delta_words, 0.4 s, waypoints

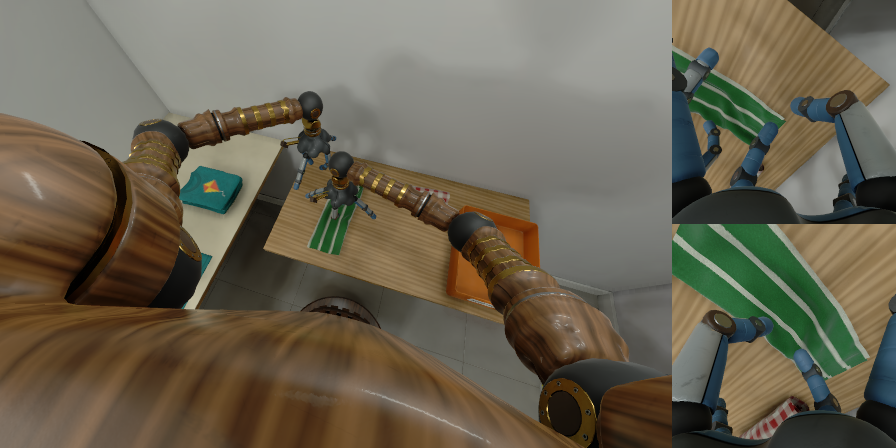R 18 876 478, 0 100 -1, 34 0 94, 45, tips 0 -32 179, 145 0 158, 0 33 179, -146 0 157. L -83 794 644, -1 100 1, -86 -1 51, 30, tips 0 25 179, 145 0 158, 0 -25 179, -146 0 157. Base. Camera 1780, 0 91 42, 100 0 0

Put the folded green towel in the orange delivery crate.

R right 1 away 5 cw 2 close 1t500500500i500500500m500500500r500500500 L left 6 up 3 tipaway 0t500500500i501500499m500499500r500500500 B500500500
